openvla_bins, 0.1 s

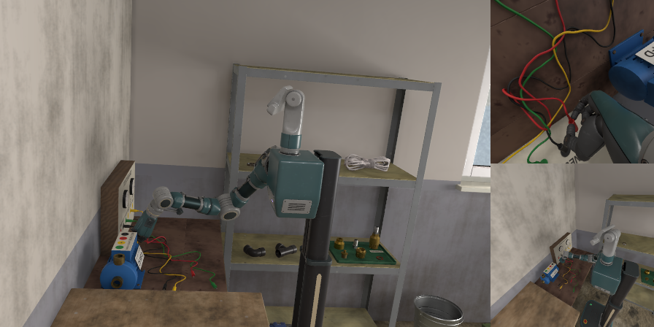R -457 293 1843, -64 29 71, -11 88 -46, 2, tips 18 34 107, 18 57 108, 6 45 63, -10 43 56, -22 42 50. Base. Camera 851, 8 -97 -24

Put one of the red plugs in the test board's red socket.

123 128 127 131 122 124 0 128 128 128 128 128 128 128 128 128 128 128 128 128 128 128 128 128 128
